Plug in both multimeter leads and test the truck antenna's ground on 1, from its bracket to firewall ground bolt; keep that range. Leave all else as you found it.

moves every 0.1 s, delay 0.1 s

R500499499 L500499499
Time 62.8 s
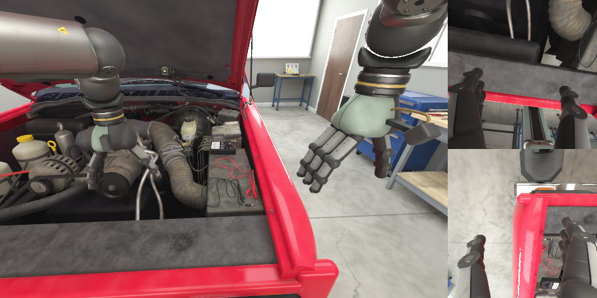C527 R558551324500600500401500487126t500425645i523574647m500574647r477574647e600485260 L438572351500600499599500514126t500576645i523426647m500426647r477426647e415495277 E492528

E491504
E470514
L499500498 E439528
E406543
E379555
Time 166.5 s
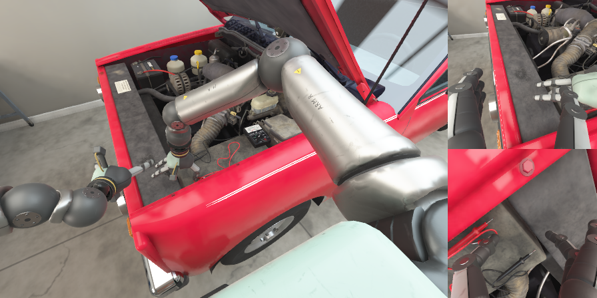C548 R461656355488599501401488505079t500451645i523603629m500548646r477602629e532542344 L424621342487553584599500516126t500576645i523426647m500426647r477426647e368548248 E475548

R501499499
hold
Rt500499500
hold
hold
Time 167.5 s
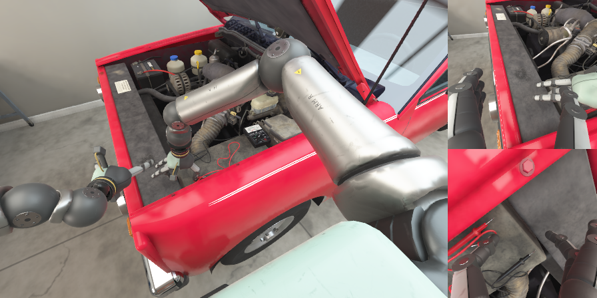C548 R461656355488599501401488505080t500450645i523603629m500548646r477602629e532542344 L424621342487553584599500516126t500576645i523426647m500426647r477426647e368548248 E475548

R499500508500504500500
R498500510500504500500
R497500512500505500500
R497500513500507501500
R498500513500507501500
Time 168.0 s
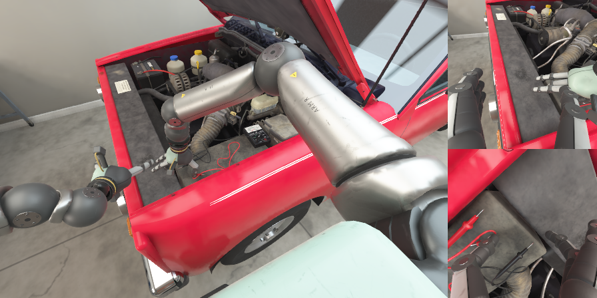C548 R459656361488599502402488515081t500450645i523603629m500548646r477602629e530544344 L424621342487553584599500516126t500576645i523426647m500426647r477426647e368548248 E475548

R498500514500508501500t500500501
R498500514500507500500t500501501
R499500513500506500500
R499500510501506501500
R499500508501505501500
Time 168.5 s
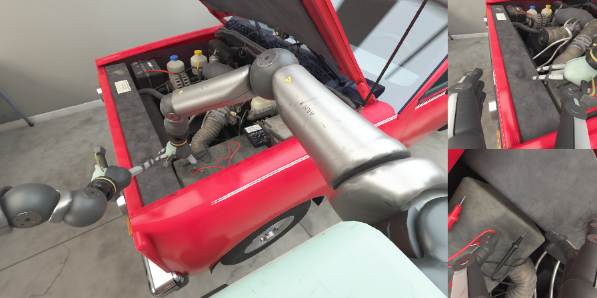C548 R458656368489599502404489527081t500449645i523603629m500548646r477602629e528546344 L424621342487553584599500516126t500576645i523426647m500426647r477426647e368548248 E475548

R500500507500504501500t500502500
R500500506500503501500
R500500504
Rt500502500
hold
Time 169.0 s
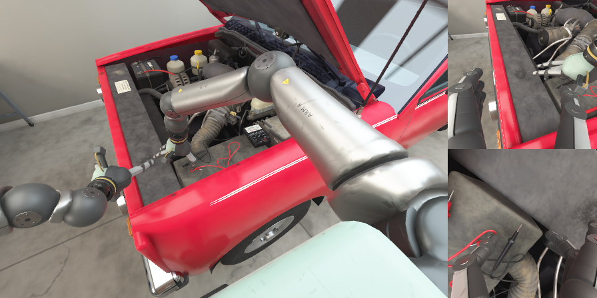C548 R457656371489599503406488533080t500450645i523603629m500548646r477602629e527548343 L424621342487553584599500516126t500576645i523426647m500426647r477426647e368548248 E475548

Rt500502500
hold
R502500500t500502500
R503500501
R504500503t500502500
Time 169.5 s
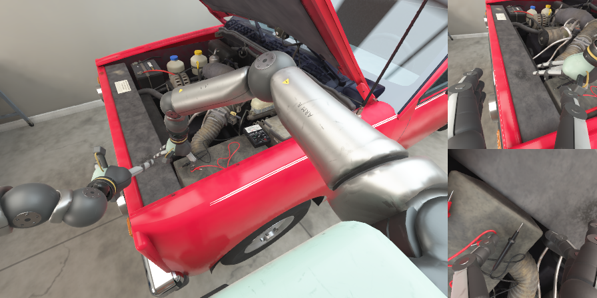C548 R457656371489599503406488533079t500451645i523603629m500548646r477602629e527547343 L424621342487553584599500516126t500576645i523426647m500426647r477426647e368548248 E475548

R506500504
R506498504
R504493502
R502488500t500499500
R501483498
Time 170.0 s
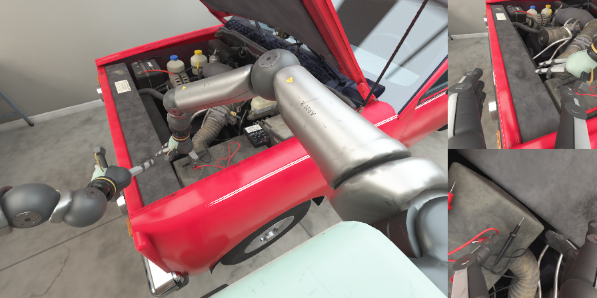C548 R459654373488599503406488533078t500452645i523603629m500548646r477602629e529547344 L424621342487553584599500516126t500576645i523426647m500426647r477426647e368548248 E475548

R502482498501498500500t500501500m500497500
R505486497501493499500t500504498m500494497
R507490497500487499500t500508493m500491492
R510495497500482499500t500510489m500489488
R512498498501479500500t500510486m500490487e502490499
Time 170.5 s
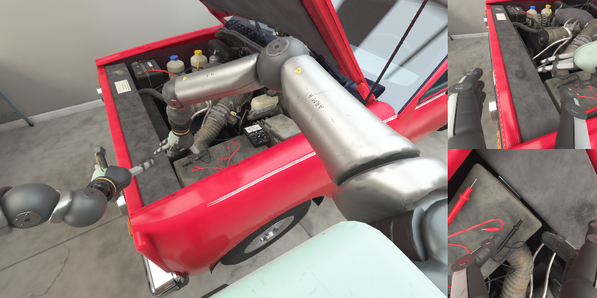C548 R461647372489599502402489519064t500458642i523603629m500539641r477602629e531542344 L424621342487553584599500516126t500576645i523426647m500426647r477426647e368548248 E475548

R512500497500479499500t500510489m500490491e504495500
R512499496500479499500t500508493m500490496e506503502
R512500496500479499500m500490499
R511500496501479499500t500503499m500489500
R511500497501478499500t500503501m500493500e504502501
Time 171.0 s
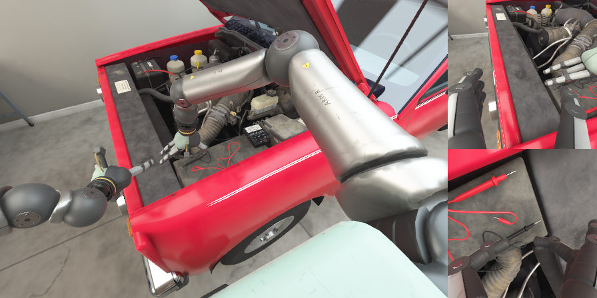C548 R467648371490599499403490479035t500471627i523603629m500523631r477602629e535539344 L424621342487553584599500516126t500576645i523426647m500426647r477426647e367548248 E475548

R511500497501478499500t500506502m500495500e504502501
R512500496500478499500t500509501m500496500e504501501
R511499496500479499500t500511500e503502501
R511500496501480499500t500501499i500499501m500496498r500499501e503503501
R511500497501481499500t500498500i500500501m500499500r500501500
